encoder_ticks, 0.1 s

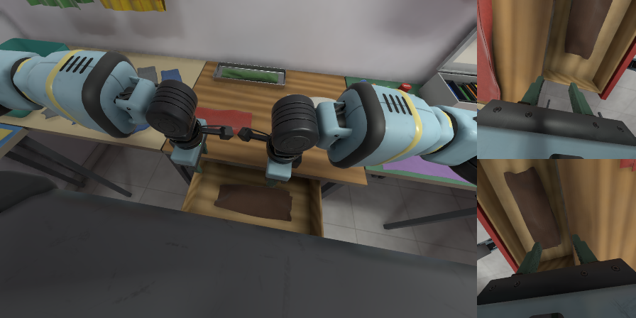R joints 113 23 -91 119 77 -91 8, 405 -47 834, 9 -1 -100, 100 -3 9, 60. L joints 124 43 -102 129 80 -81 -3, 404 157 837, 9 1 -100, -100 1 -9, 50. Torso joints 356. Base. Head 10 60. Camera 197 11 1240, 49 9 -87, 17 -98 0
3337,2307,1015,3397,2929,1010,2134,60,3461,2535,883,3520,2961,1130,2011,50,356,0,0,2048,2162,2731

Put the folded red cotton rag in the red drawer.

3342,2257,1024,3301,2943,1011,2088,60,3480,2567,869,3471,2986,1143,1927,53,355,0,0,2048,2161,2731
